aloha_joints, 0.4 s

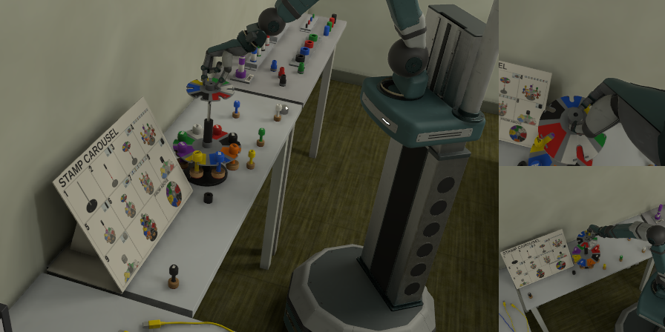R joints 13 17 119 -2 43, 620 -93 298, 36 34 -87, 69 -72 0, 14, tips 15 25 125, 15 63 126, 7 44 63. Torso joints 702. Base. Camera 1074 1407 1071, -31 -77 -55, -95 31 9
[0.225, 0.291, 2.078, -0.035, 0.759, 0.15, 0.015, 0.025, 0.125, 0.015, 0.063, 0.126, 0.007, 0.044, 0.063, 0.702, 0.000, 0.000, 0.000]

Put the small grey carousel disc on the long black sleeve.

[0.195, 0.306, 2.074, -0.044, 0.769, 0.00, 0.016, 0.036, 0.122, 0.017, 0.051, 0.123, 0.006, 0.044, 0.063, 0.702, 0.000, 0.000, 0.000]
